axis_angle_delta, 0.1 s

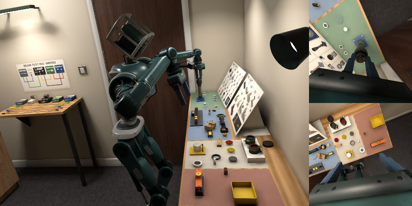R 355 -308 362, 28 -4 -96, -14 -99 0, 110. L 403 634 200, 0 0 -100, -74 68 0, 30. Base. Camera 440 -1331 723, -21 92 -34, 98 17 -14

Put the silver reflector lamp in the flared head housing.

left position: 0.0 0.0 -0.4; gripper: 2.6
base: 0.0 0.0 0.0
